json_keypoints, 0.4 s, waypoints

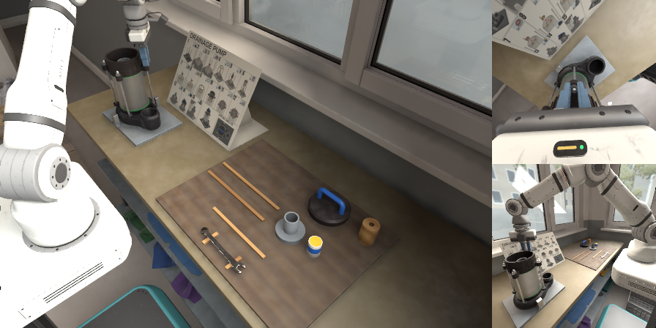R 545 437 239, 0 0 -100, -64 -77 -1, 13. Base. Camera 45 -650 809, 49 55 -68, 74 -67 -1
{"arm": {"points": [544.3, 436.5, 359.4, 555.2, 449.4, 239.5, 534.3, 424.6, 239.3]}, "base": [0.0, 0.0, 0.000]}

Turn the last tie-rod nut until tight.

{"arm": {"points": [542.9, 435.1, 359.0, 565.3, 444.1, 239.1, 521.0, 427.4, 238.9]}, "base": [-0.4, 0.0, 0.000]}
